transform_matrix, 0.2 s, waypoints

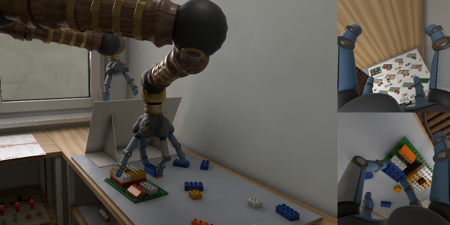R 527 -167 107, 0 0 -100, -4 100 0, 57, tips 0 -37 177, 123 0 174, 0 39 178, -123 0 174. L 725 555 253, 10 -23 -97, 92 38 0, 195, tips 0 110 179, 110 0 179, 0 -110 179, -110 0 179. Base. Camera 33 -1056 469, 52 84 -18, 85 -52 2
right matrix: -0.999 -0.045 0.003 0.527 -0.045 0.999 -0.004 -0.167 -0.003 -0.004 -1.000 0.107; gripper: 0.057; thumb: 0.000 -0.037 0.177; index: 0.123 0.000 0.174; middle: 0.000 0.039 0.178; ring: -0.123 0.000 0.174
left matrix: -0.371 0.923 0.100 0.725 0.895 0.384 -0.228 0.555 -0.249 0.005 -0.969 0.253; gripper: 0.195; thumb: 0.000 0.110 0.179; index: 0.110 0.000 0.179; middle: 0.000 -0.110 0.179; ring: -0.110 0.000 0.179
base: 0.000 0.000 0.000

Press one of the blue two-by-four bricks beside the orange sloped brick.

right matrix: -0.998 -0.059 -0.002 0.519 -0.059 0.998 0.002 -0.152 0.002 0.003 -1.000 0.091; gripper: 0.042; thumb: 0.000 -0.013 0.165; index: 0.120 0.000 0.176; middle: 0.000 0.002 0.158; ring: -0.120 0.000 0.176
